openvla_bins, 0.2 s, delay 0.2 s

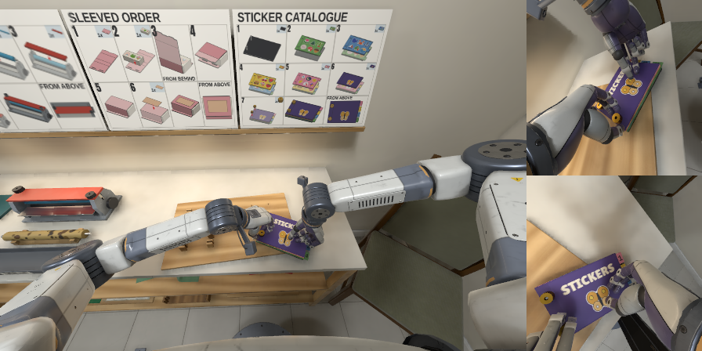R 107 209 596, -56 65 52, 81 30 51, 13, tips 15 33 124, 24 61 125, 6 61 125, -10 40 66, -21 39 59. L -6 199 610, 3 69 72, -80 45 -39, 26, tips 15 -26 124, 24 -67 125, 6 -67 125, -10 -40 66, -22 -40 59. Base. Head -3 45. Camera 621, 0 -70 -71

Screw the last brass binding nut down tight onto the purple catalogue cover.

128 128 128 128 128 128 55 128 128 128 128 128 128 128 128 128 128 128 128 128 128 128 128 128 128 129 86 85 69 128 128 128 128 128 128 128 128 128 128 128 128 128 128 128 128 128 128 128 128
